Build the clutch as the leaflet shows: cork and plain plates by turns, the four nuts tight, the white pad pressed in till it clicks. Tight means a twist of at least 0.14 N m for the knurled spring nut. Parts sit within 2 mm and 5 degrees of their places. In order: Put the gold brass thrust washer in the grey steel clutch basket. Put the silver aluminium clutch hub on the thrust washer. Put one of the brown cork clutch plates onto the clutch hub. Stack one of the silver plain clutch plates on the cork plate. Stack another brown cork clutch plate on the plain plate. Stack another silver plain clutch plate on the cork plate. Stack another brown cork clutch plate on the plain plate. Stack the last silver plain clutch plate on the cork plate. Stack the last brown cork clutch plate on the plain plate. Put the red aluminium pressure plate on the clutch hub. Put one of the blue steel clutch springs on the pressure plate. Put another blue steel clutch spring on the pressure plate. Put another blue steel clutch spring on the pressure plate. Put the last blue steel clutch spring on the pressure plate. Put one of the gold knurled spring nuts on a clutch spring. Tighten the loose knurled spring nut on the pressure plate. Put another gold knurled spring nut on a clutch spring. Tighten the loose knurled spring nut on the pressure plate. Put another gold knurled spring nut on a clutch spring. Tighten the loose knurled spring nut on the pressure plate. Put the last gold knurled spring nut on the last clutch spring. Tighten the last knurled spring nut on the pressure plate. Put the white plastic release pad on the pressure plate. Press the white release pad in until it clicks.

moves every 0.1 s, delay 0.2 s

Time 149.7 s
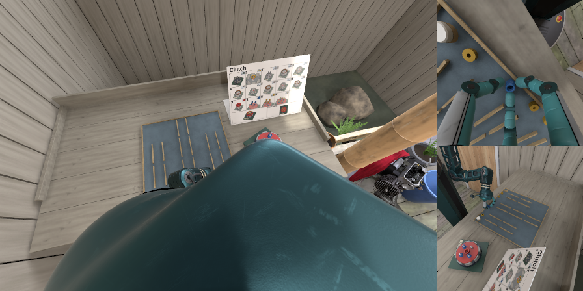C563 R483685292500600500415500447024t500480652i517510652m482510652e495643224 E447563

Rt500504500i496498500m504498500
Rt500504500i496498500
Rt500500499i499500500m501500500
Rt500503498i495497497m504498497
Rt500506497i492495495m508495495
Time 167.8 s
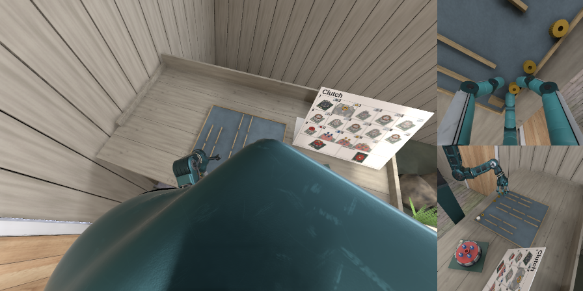C563 R476686310500600500468500405025t500480652i518510653m482511653e490644233 E447563

Rt500506500
Rt500506499
Rt500506500
Rt500506500
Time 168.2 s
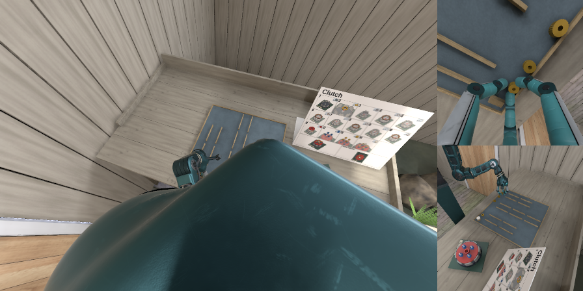C563 R476686310500600500468500405019t500487653i517510653m483510653e490644233 E447563

Rt500505500
Rt500502498i496498498m504498498
Rt500504497i491495496m509495496
Rt500506495i487493494m513493494
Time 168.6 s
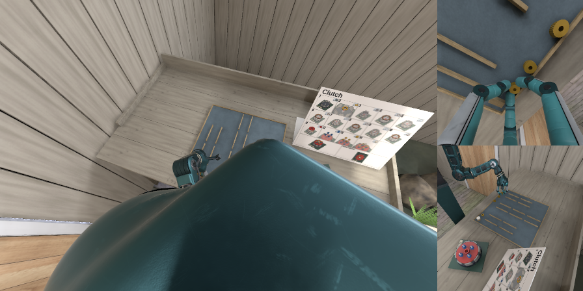C563 R476686311500600501468501405015t500493653i518510653m483510653e490644233 E447563

R500500499i488494495m511494495
R500498500t500505497i489494495m511494495
R500494500i489494495m511494495
R500490500m511494495
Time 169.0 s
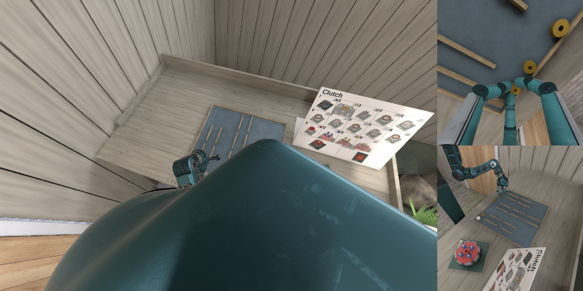C563 R476686310500600500469500405012t500494651i516509652m484509652e490644232 E447563

R500487500m511495495
R500483501
R500480501t500504498i488494494m511495494
R500479500i488495494m512495494
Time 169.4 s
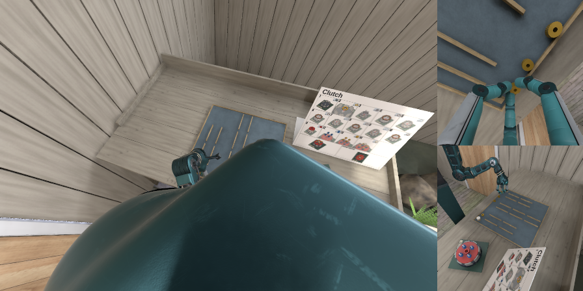C563 R476683310500600500469500405012t500495651i516509652m484509652e490644233 E447563

R500484499i488495494m512495494
R500492500i489495495m511495495
Ri489495495m511495495
Ri488495495m511495495
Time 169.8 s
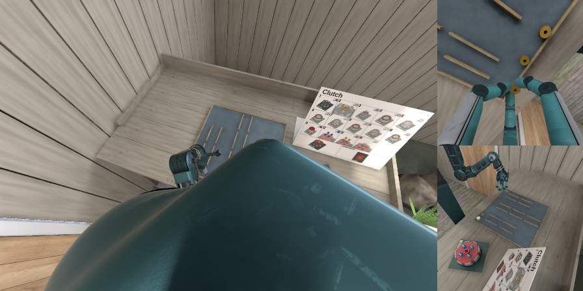C563 R476675310500600500469500405012t500494651i516509652m484509652e489644236 E447563

Ri488495494m512495494
R500498500i488495494m512495494
R500493500i488495494m512496494e500493500
R500485500i488495495m512496495e500484499
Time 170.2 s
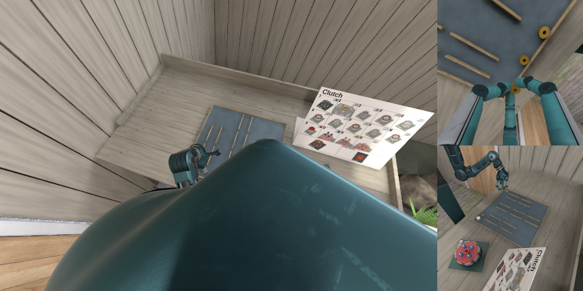C563 R476674310500600500469500405012t500494651i516509652m484509652e489644236 E447563

R500479500i488496495m512496495e500479500
R500475500i488496495m512496495e499479502
R500475500t500503499i487495494m512496495e499479502
R500477500i487495494m512496495e500479501
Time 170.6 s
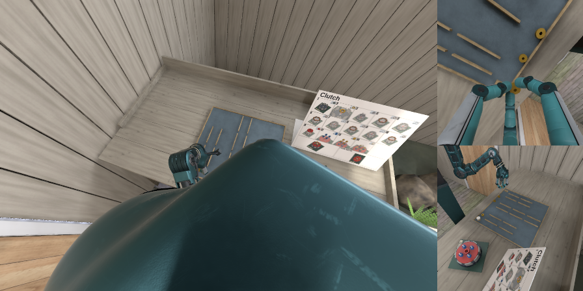C563 R476674310500600500469500405012t500494651i516509652m484509652e489644237 E447563

R500479500i487495494m512496494e500479500
R500479500i487495494m513496494e500479500
R500479500i487496494m513496494e500479500
R500480500i488496494m512496495e500479499
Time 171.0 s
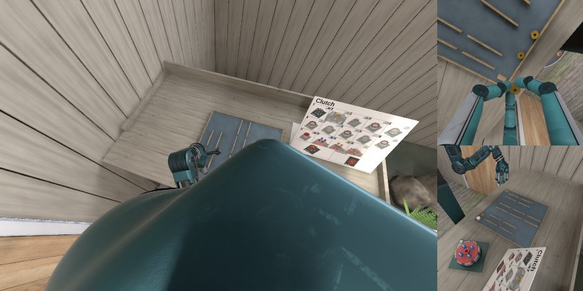C563 R476672310500600500469500405012t500494651i516509652m484509652e488644237 E447563

R500481500i488496494m512496495e500479499
R500486499i488496494m512496494e501479497
R500492499i488496494m513496494e501487497
R500498500i488496494m513496494
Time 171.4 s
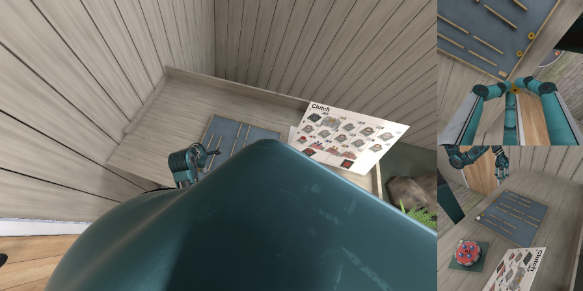C563 R476673310500600500469500405012t500494651i516509652m484509652e488644237 E447563

Ri488496494m512496494
Ri488496494m512497494
Ri487496495m512497495
Ri487496495m512497495
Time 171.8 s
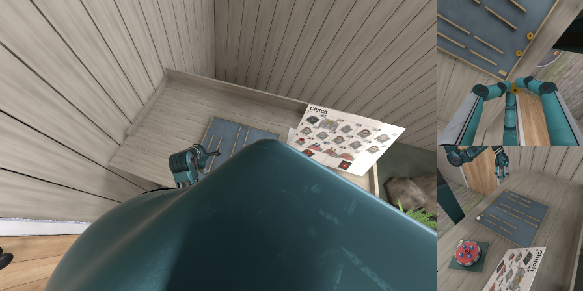C563 R476674310500600500469500405012t500494651i516509651m484509652e489644237 E447563

Ri487496495m513496495 B495500500
Ri487496494m513496494 B484500500
Ri487496494m513496494 B470500500
Ri487496494m513496494 B458500501
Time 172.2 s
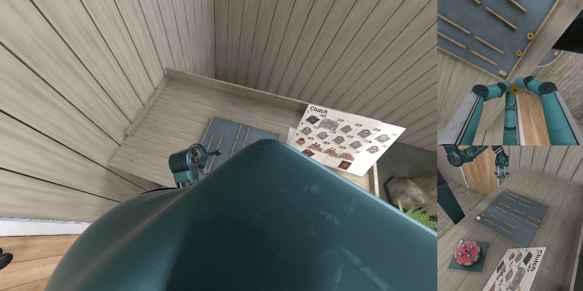C563 R476674310500600500469500405012t500494651i516509652m484509652e489644236 E447563

Ri487496494m513497494 B448500501
Ri487496494m513497494 B441500501
Rt500502499i487496494m513497495 B438500501
Ri487496494m513497495 B441500501
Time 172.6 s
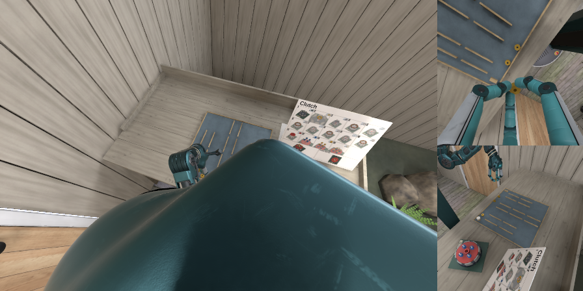C563 R476674310501600500469500405012t500494651i516509652m484509652e489644236 E447563

Ri487496494m513497495 B446500501
Ri487496494m513497494 B454500501
Ri487496494m513497494 B465500501
Ri487496494m513497494 B479500500
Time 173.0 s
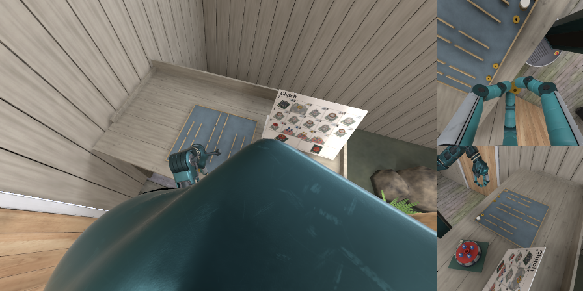C563 R475674311500600500469500405012t500494651i516509652m484509652e488644237 E447563

Ri487496494m513497494 B492500499
Ri487496494m513497494 B499500492
Ri487496494m513497494 B500500479
Ri487496494m513497494 B499500465
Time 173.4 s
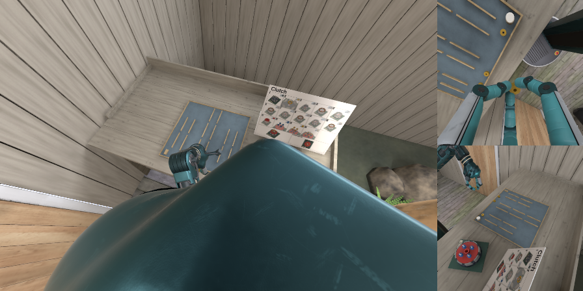C563 R475674311500600500469500405012t500494651i516509652m484509652e487644238 E447563

Ri487496494m513497494 B498500454
R504499498i487496494m513497494 B498500444
Ri487496494m513497494 B497500436
Ri487496494m513497494 B497500430
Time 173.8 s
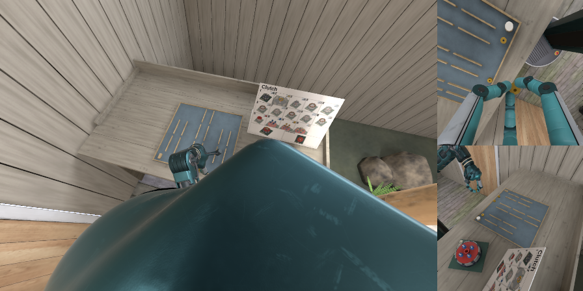C563 R476674310500600500469500405012t500494651i516509652m484509652e489644236 E447563

Ri487496494m513497494 B497500426
Rt500502499i487496494m513497494 B497500424
Ri487496494m513497494 B496500424
Ri486496494m513497494 B496500427
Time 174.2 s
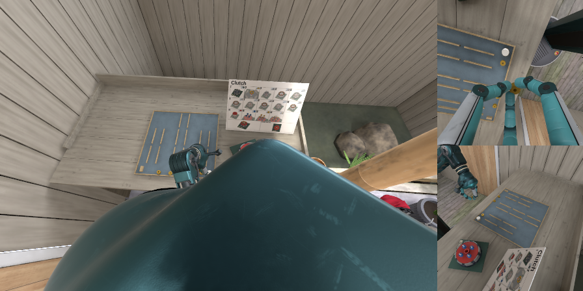C563 R476674310500600500469500405012t500494651i516509652m484509652e489644236 E447563

R501499500i486496494m513497494 B497500433
Ri486496494m513497494 B497500441
Ri486497493m513497494 B498500451
Ri486497493m513497494 B498500461
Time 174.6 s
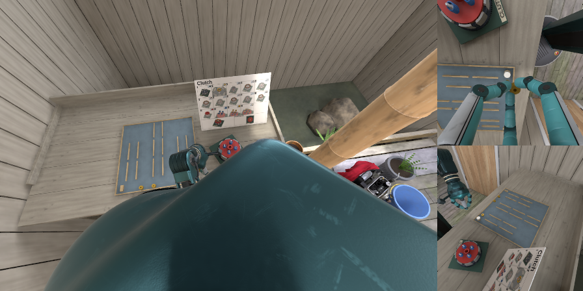C563 R476674310500600500469500405012t500494651i516509652m484509652e488644237 E447563

Ri486497494m513497494 B499500473
Ri487497494m513497494 B499500487
R499500499i487497494m513497494
Ri487497494m513497494
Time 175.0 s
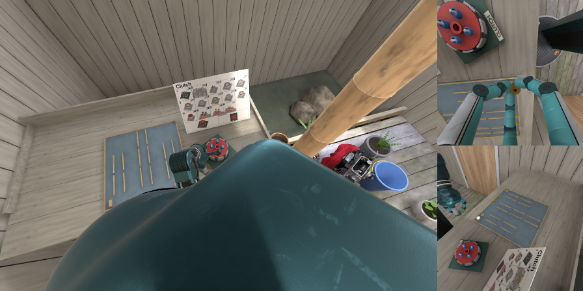C563 R476674310500600500469500405012t500494651i516509651m484509652e489644237 E447563

Ri486497494m513497494
Ri486497494m513497494
Ri486497494m513497494
Ri486497494m513497494
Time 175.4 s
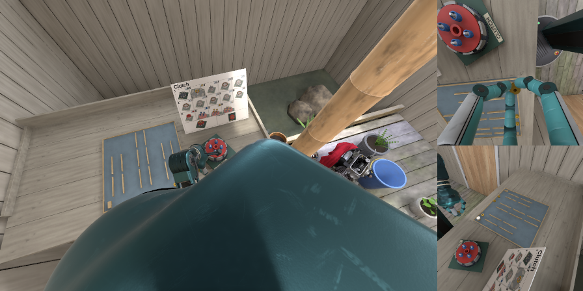C563 R476674310500600500469500405012t500494651i516509651m484509652e489644236 E447563

Ri486497494m513497494
Ri486497494m513497494
Ri486497494m513497494
Ri486497494m513497494
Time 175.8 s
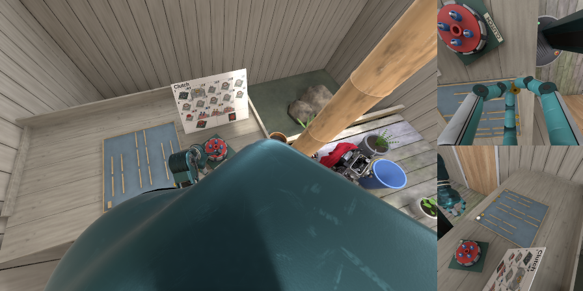C563 R476674310500600500469500405012t500494651i516509651m484509652e489644236 E447563

R502502506i486497494m513497494
R506505516500499500500i486497494m513497494
R511509528500498500500i486497494m513497494
R515513539500497500500i486497494m513497494
R518515545500497500500i486497494m513497494
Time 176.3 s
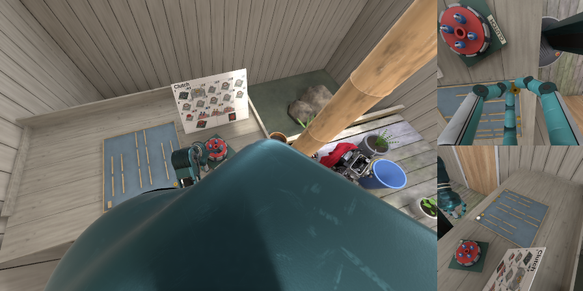C563 R477676315500600500470500405012t500494651i516509651m484509652e488644239 E447563

R519516547500497500500i486497494m513497494
R518516547501497500500i486497494m513497494
R518516547501497500500i486497494m513497494
R518515547501497500500i486497494m513497494
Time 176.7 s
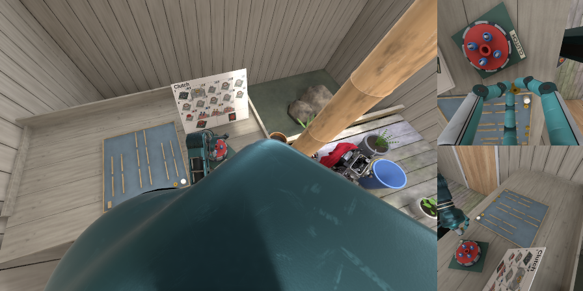C563 R485682334500600499474499403012t500494651i516509651m484509652e486643252 E447563

R518514545501497500500i486497494m513497494
R515512538501497500500i486497494m513497494
R510509528i486497494m513497494
R506505516i486497494m513497494
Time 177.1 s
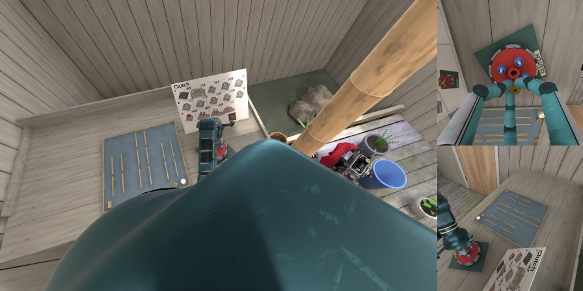C563 R493689354500600499478499402012t500494651i516509651m484509652e488639269 E447563

Ri486497494m513497494
Ri486497494m513497494
Ri486497494m513497494
Ri486497494m513497494
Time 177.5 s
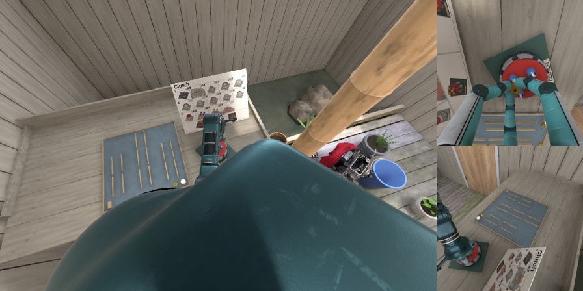C563 R495691360500600499479499402012t500494651i516509651m484509652e489635277 E447563

R500502501i486497494m513497494
R500504501500499500500i486497494m513497494
R500505501i486497494m513497494
R500506500i486497494m513497494
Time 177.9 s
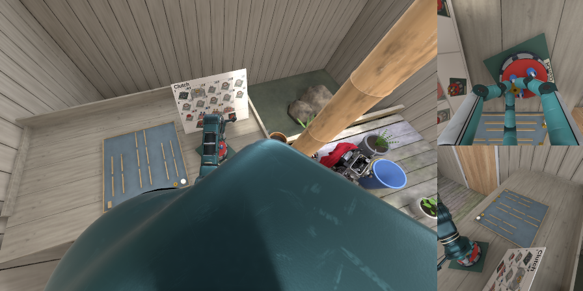C563 R495692360500600500479500402012t500494651i516509651m484509652e489636276 E447563

R500506500i486497494m513497494
R500505500i487497494m513497494
R500505501i487497494m513497494
R500505500i486497494m513497494
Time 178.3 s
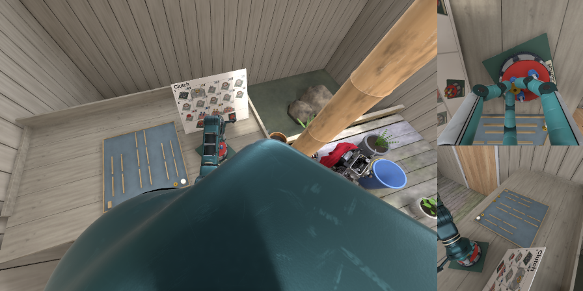C563 R495694360500600500480500402012t500494651i516509651m484509652e489635277 E447563

R500502500i486497494m513497494
Ri486497494m513497494
Ri486497494m513497494
Ri486497494m513497494
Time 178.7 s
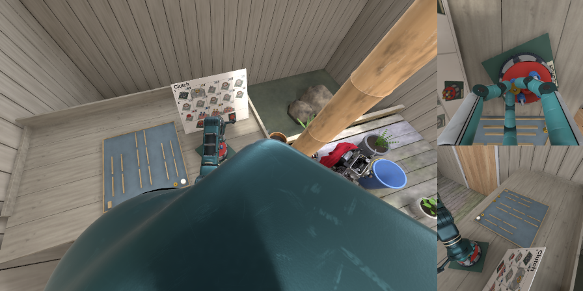C563 R495696360500600500480500402012t500494651i516509651m484509652e489635277 E447563

R500500500501504500500i486497494m513497494
R501499500501511500500i486497494m513497494
R502499500500515499500i486497494m513497494
R502500500500517499500i487497494m513497494
R501499499500518500500i487497494m514497494
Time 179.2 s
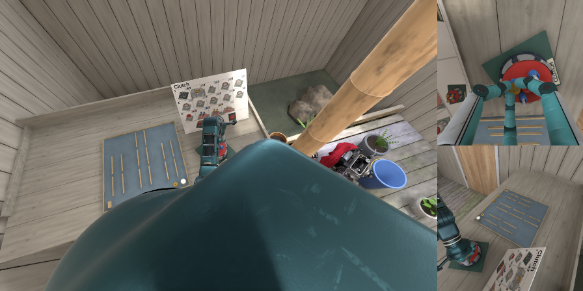C563 R495696360500600501470501405012t500494651i516509651m484509652e489636277 E447563

R501499499500518500500t500501499i487497494m514497494
R501500499500518500500i487497494m513497494
R501500499500517500500t500502499i487497494m514497494
R501499499500517500500i487497494m513497494
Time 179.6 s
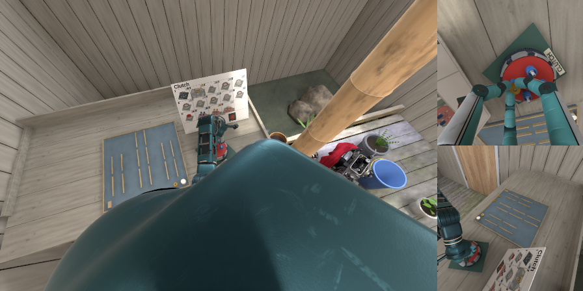C563 R496696360500600501446501416012t500493651i516509651m484509652e487635278 E447563

R501499499499518500500i487497494m513497494
R501500499499518500500i487497494m513497494
R501500498500517500500i487497494m513497494
R501499498500517500500i487497494m513497494
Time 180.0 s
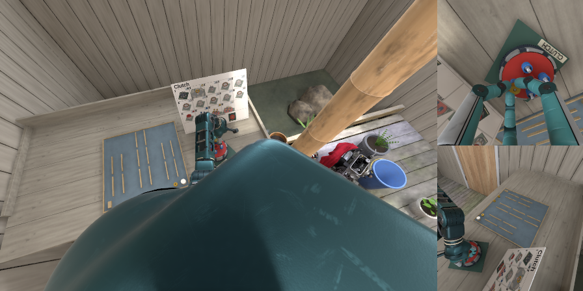C563 R497696359500600500425500433012t500493651i516509651m484509652e486633281 E447563

R501499498500518500500i487497494m513497494
R501500498500518500500i487497494m514497494
R500499498500518500500i487497494m514497494
R500499498499517500500i487497494m514497494
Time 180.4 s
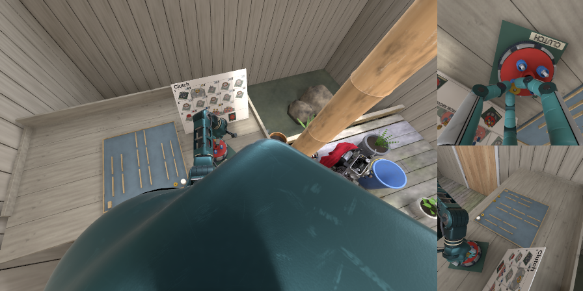C563 R497696358500600501410500456012t500493651i516509651m484509652e485631284 E447563

R500499498499517500500i487497494m514497494
R500499498500514500500i487497494m514497494
R500499499500507500500i487497494m514497494
Ri487498494m514497494
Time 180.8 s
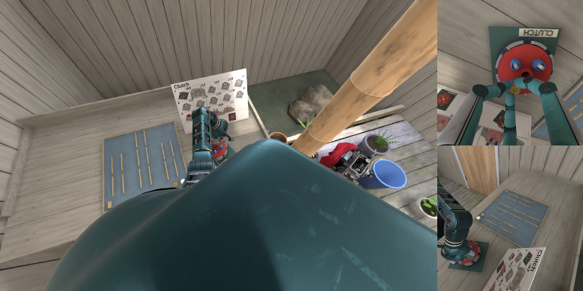C563 R497696358500600500402500480012t500493651i516509651m484509652e484628288 E447563

Ri487497494m514497494
Ri487497494m514497494
R498500499t500501499i493499497m508498497
R492500498500499500500t500501500i499500500m501500500
R490500498500488500500t500499500i501500500m499500500
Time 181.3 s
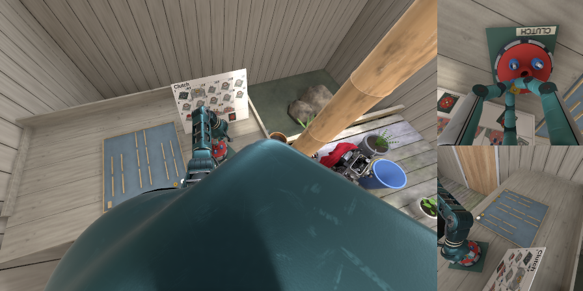C563 R497696358500600500401500483012t500493651i516509651m484509652e484628289 E447563

R492501498499467500500t500499500i501501500m499501500
R495501498499452500500t500500499i502501500m498501500
R497501498500447500500t500501499i503501500
R498502499500447501500t500495498i504502500m495503500
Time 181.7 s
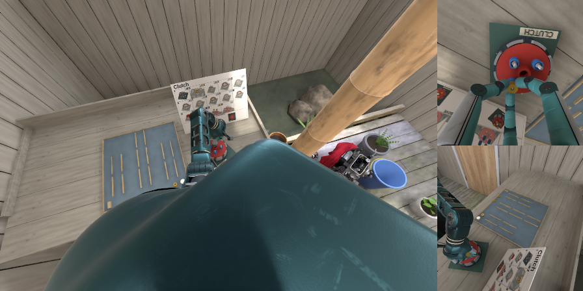C563 R494695357500600500408500462018t500488653i517510652m482510652e483630285 E447563

R498502499500448501500t500492498
R499501500501456500500t500492498i501500501m498501500
R500499500502475500500i499499501m501500500
Rt500499500i497499500m502499500
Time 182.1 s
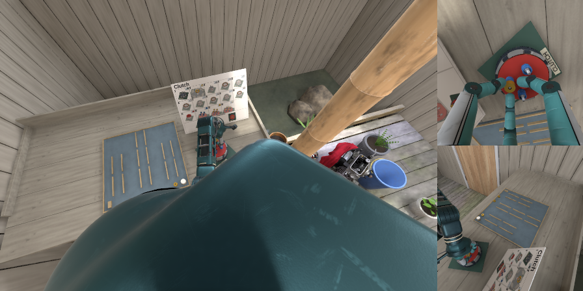C563 R494696357500600499461499408029t500481652i521512652m478512652e487636276 E447563

Rt500502501i498499500m503498500
hold
Rt500501500i498499500
Rt500505500i496498500m504498500
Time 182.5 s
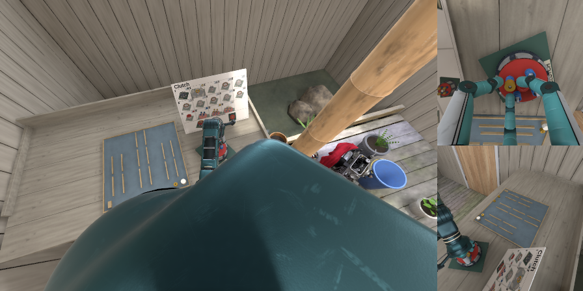C563 R494695357500600501482501402029t500478652i519511652m480512652e489637274 E447563

Ri496498500
R500500500499501500500t500504500i496498500m504498500
R500501500499502500500t500501500i499499500m501500500
R500501500500506500500t500504498i495497497m504498498
